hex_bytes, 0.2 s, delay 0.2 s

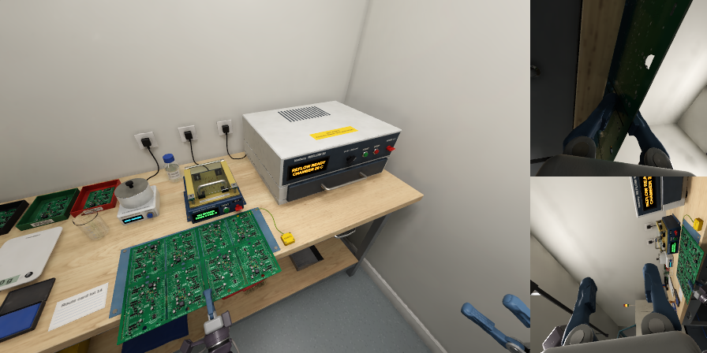R 380 375 113, -56 -20 80, -12 98 17, 60. L -169 628 229, -38 -30 88, 12 -95 -28, 2. Base. Head -5 38. Camera 699, 0 62 78, 100 0 0

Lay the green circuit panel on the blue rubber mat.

8008008008008008002B87FF805804800800800FFF800800800800800
